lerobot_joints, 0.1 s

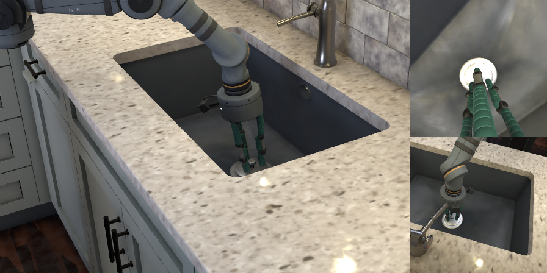R joints 18 5 81 55 -12 42 -33, 683 -254 702, 12 -7 -99, 0 -100 7, 35. Torso joints 752. Camera 0 -1483 1608, 36 78 -51, 90 -44 -5
{"j1.pos": 18.0, "j2.pos": 4.9, "j3.pos": 81.3, "j4.pos": 55.0, "j5.pos": -12.2, "j6.pos": 41.7, "j7.pos": -32.7, "grip.pos": 27, "t1.pos": 752.5}

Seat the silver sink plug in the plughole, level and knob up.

{"j1.pos": 18.0, "j2.pos": 4.9, "j3.pos": 81.3, "j4.pos": 54.9, "j5.pos": -12.2, "j6.pos": 41.7, "j7.pos": -32.6, "grip.pos": 30, "t1.pos": 752.6}
